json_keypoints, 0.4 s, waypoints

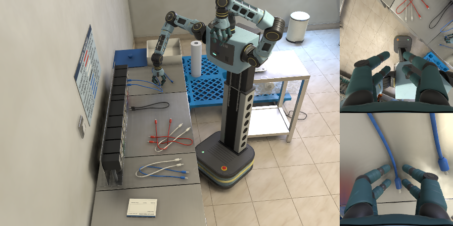R 279 -464 888, 0 0 -100, -73 69 0, 23, tips 19 -20 131, 19 20 131, -19 20 131, -19 -20 131. L 315 154 1500, 0 0 -100, 0 -100 0, 26, tips 19 21 131, 19 -21 131, -19 -21 131, -19 21 131. Base. Camera 1447 1124 2325, -46 -59 -67, -75 66 -6
{"right": {"points": [279.1, -464.3, 1007.5, 295.0, -479.1, 887.5, 263.5, -449.4, 887.5], "thumb": [18.7, -19.8, 130.5], "index": [18.6, 19.7, 130.8], "middle": [-18.6, 19.9, 130.6], "ring": [-18.6, -19.9, 130.8]}, "left": {"points": [315.3, 154.2, 1620.5, 315.2, 131.6, 1500.4, 315.2, 177.2, 1500.5], "thumb": [18.6, 20.8, 130.9], "index": [18.6, -21.0, 131.2], "middle": [-18.6, -21.0, 131.2], "ring": [-18.6, 21.0, 131.2]}, "base": [0.0, 0.0, 0.000]}

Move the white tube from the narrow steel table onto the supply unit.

{"right": {"points": [278.5, -464.8, 1015.5, 294.3, -478.8, 895.6, 264.1, -449.7, 895.5], "thumb": [18.7, -17.3, 130.5], "index": [18.6, 17.7, 130.8], "middle": [-18.6, 17.7, 130.6], "ring": [-18.6, -18.1, 130.9]}, "left": {"points": [315.0, 155.0, 1621.2, 315.0, 132.2, 1501.2, 315.0, 177.8, 1501.2], "thumb": [18.6, 21.3, 130.9], "index": [18.6, -22.0, 131.5], "middle": [-18.6, -22.0, 131.5], "ring": [-18.6, 22.0, 131.5]}, "base": [-0.4, -0.6, 0.000]}
